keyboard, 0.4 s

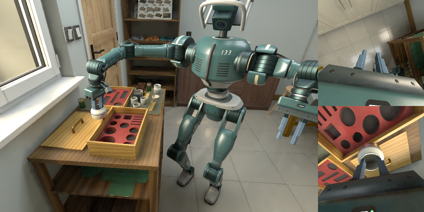R -295 431 752, -12 99 6, -41 1 -91, 33. L 401 347 427, -21 94 -27, -78 1 62, 26. Base. Camera 578, 1 49 87, 100 -1 0

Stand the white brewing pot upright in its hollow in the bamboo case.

R> d40 f1 s84 e5 z4
